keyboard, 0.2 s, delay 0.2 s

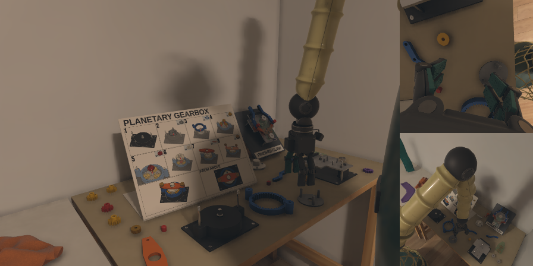R 309 379 846, 0 100 1, 11 1 -99, 90. Base. Camera 431, -1 26 97, 100 3 0

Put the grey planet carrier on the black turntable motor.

> d7 r1 s27 q2
